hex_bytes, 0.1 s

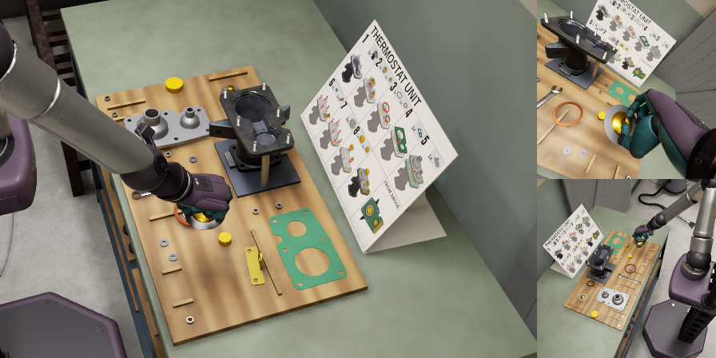R -61 1130 906, -4 99 11, 94 0 35, 3, tips 18 34 106, 18 59 108, 6 45 62, -10 42 56, -22 42 51. Base. Camera 2104, 4 75 66, 100 -5 0

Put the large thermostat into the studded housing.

84682C7857F384A7E9FFF800800800800800800800800800800800800800800800800800800
